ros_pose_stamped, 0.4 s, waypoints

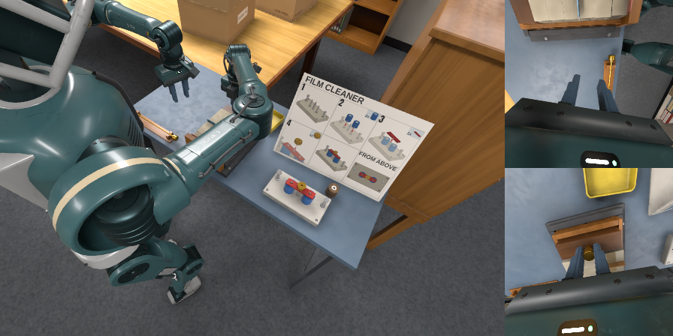R 512 65 119, -2 -5 -100, 27 -96 4, 19. L 359 188 174, 0 0 -100, -100 0 0, 33. Base. Camera 74 -459 771, 40 38 -83, 76 -65 7
right_pose: {position: {x: 0.5118, y: 0.0650, z: 0.1190}, orientation: {x: 0.991, y: 0.135, z: -0.013, w: 0.022}}
right_gripper: {position: 0.0188}
left_pose: {position: {x: 0.3586, y: 0.1880, z: 0.1736}, orientation: {x: 0.705, y: -0.709, z: 0.000, w: 0.002}}
left_gripper: {position: 0.0327}
base: {forward: 0.0000, left: 0.0000, turn_left: 0.000}

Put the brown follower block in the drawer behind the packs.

right_pose: {position: {x: 0.5123, y: 0.0640, z: 0.0995}, orientation: {x: 0.991, y: 0.135, z: -0.013, w: 0.014}}
right_gripper: {position: 0.0000}
left_pose: {position: {x: 0.3583, y: 0.1882, z: 0.1737}, orientation: {x: 0.705, y: -0.709, z: 0.000, w: 0.002}}
base: {forward: 0.0000, left: -0.0001, turn_left: 0.000}
